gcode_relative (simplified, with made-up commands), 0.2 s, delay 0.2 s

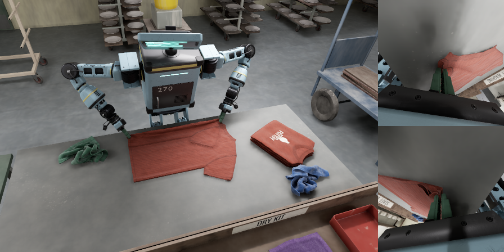R 172 -318 834, 40 49 -78, -89 -2 -46, 5. L 169 321 831, 40 -48 -78, 89 1 46, 4. Base. Camera 1445 -306 2004, -72 22 -66, 28 96 3

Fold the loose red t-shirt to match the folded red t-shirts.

T1 G91 G1 X-0.7 Y-0.4 Z0.0 A0.0 B0.0 C0.0 S19.8
T2 G91 G1 X-1.2 Y0.3 Z0.0 A0.0 B0.0 C0.0 S18.7
